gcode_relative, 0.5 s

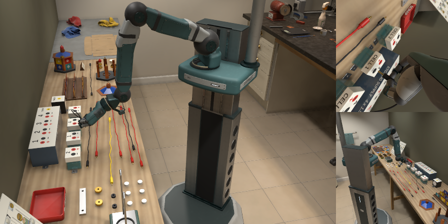R 492 -397 136, 13 -88 -46, 95 24 -18, 0, tips 18 34 107, 19 54 109, 6 45 62. Base. Camera 1353 645 947, -72 -47 -50, -55 83 1

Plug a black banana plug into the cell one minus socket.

G91 G1 X31.3 Y-35.0 Z-17.3 A-2.7 B1.3 C1.3 S0.4
M100 (thumb) 0.9 8.6 -6.0
M100 (index) 2.0 -7.0 -7.0
